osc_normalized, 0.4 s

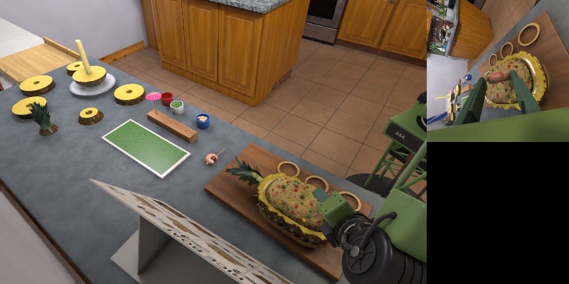R 783 74 137, -44 -71 -55, -32 70 -64, 47. Base. Camera 1167 259 650, -35 -64 -69, -88 48 -1

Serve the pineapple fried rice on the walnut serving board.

[0.104, 0.116, 0.268, -0.022, -0.043, -0.077, 0.09, 0.000, 0.000, 0.000]
